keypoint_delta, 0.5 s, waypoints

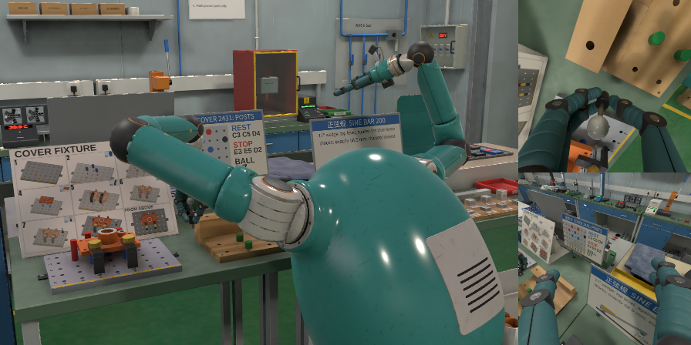R 264 143 1712, -77 41 49, 49 -11 86, 126, tips 0 -75 146, 12 74 147, -12 74 147. L -183 455 1444, 0 100 0, 74 0 -67, 8, tips 0 13 145, 12 -12 147, -12 -11 146. Base. Camera 547, 0 23 97, 100 1 0

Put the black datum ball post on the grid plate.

R501501500499499500499499500 L406512474493500507504500497t500492497i500507497m500507497 B500500500
